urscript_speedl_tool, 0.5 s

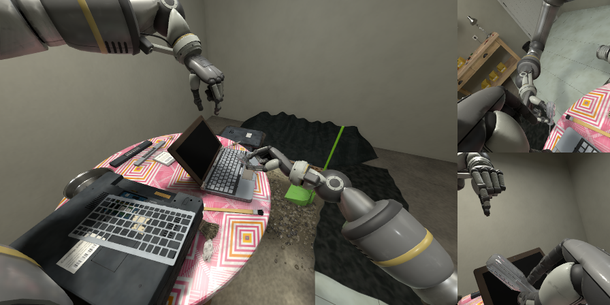R 57 287 322, -93 37 7, -10 -43 90, 4, tips 13 27 105, 14 49 106, 5 38 53, -9 36 47, -18 35 43. L -50 146 364, 1 100 0, -85 1 52, 22, tips 13 -15 104, 13 -63 105, 5 -37 62, -8 -34 55, -18 -33 50. Camera 461, 0 61 79, 100 0 0

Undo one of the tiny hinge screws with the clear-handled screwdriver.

speedl(in_tool([0.000, 0.013, 0.001, -0.36, 0.11, 0.30]), a=5) # right
rq_move(255) # right
set_thumb([0.000, 0.000, 0.000]) # right
set_index([0.000, 0.000, 0.000]) # right
set_middle([0.000, 0.000, 0.000]) # right
set_ring([0.000, 0.000, 0.000]) # right
set_little([0.000, 0.000, 0.000]) # right
speedl(in_tool([0.000, 0.000, 0.000, 0.00, 0.00, 0.00]), a=5) # left
rq_move(185) # left
set_thumb([0.000, 0.000, 0.000]) # left
set_index([0.000, 0.000, 0.000]) # left
set_middle([0.000, 0.000, 0.000]) # left
set_ring([0.000, 0.000, 0.000]) # left
set_little([0.000, 0.000, 0.000]) # left
